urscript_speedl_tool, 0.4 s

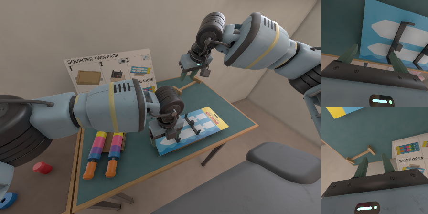R 124 257 452, -10 91 40, -94 5 -33, 40. L 21 409 218, 0 100 0, 93 0 38, 93. Base. Head -22 45. Camera 464, 0 71 70, 100 0 0

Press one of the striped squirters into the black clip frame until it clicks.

speedl(in_tool([0.029, 0.085, 0.009, 0.01, 0.01, 0.61]), a=5) # right
rq_move(116) # right
speedl(in_tool([0.010, -0.047, -0.165, 0.02, 0.02, 0.00]), a=5) # left
rq_move(40) # left
set_base([0.000, 0.000, 0.000])
set_head([0.00, 0.00])
